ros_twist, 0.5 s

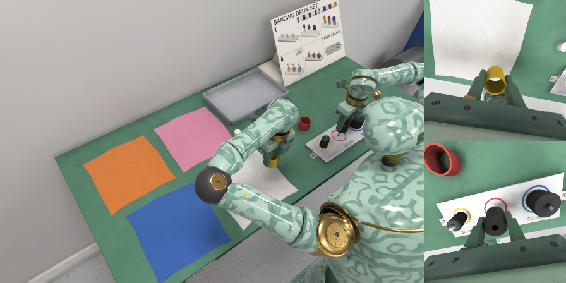R 420 -218 75, 1 0 -100, 0 -100 0, 38. L 432 146 121, -1 0 -100, 0 -100 0, 36. Base. Camera 27 675 958, 53 -38 -76, -58 -82 0

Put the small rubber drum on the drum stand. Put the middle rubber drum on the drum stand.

right_twist: {linear: {x: 0.001, y: 0.000, z: -0.058}, angular: {x: 0.00, y: 0.00, z: 0.00}}
right_gripper: {position: 0.026}
left_twist: {linear: {x: 0.000, y: 0.000, z: 0.000}, angular: {x: 0.00, y: 0.00, z: 0.00}}
left_gripper: {position: 0.032}
cmd_vel: {linear: {x: 0.000, y: 0.000}, angular: {z: 0.000}}
